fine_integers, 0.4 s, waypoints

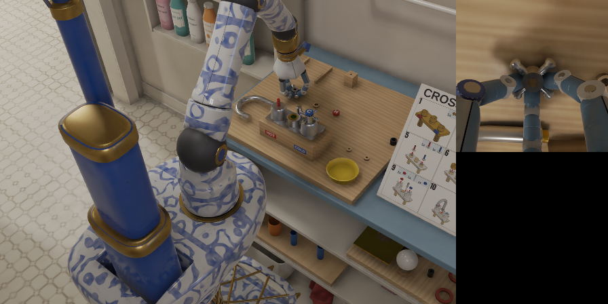R 541 104 777, 12 0 -99, -50 -87 -6, 11, tips 0 -17 146, 16 10 146, -4 2 145. Base. Camera -485 -652 1799, 49 52 -70, 65 -76 -10
54103,10353,77723,-29993,8023,-1797,1130,0,-1741,14570,1614,1020,14612,-384,224,14477,0,0,0

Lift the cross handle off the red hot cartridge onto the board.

54096,10364,77743,-29986,8023,-1808,1357,0,-1841,14570,1748,1098,14633,-526,290,14497,6,-2,-3
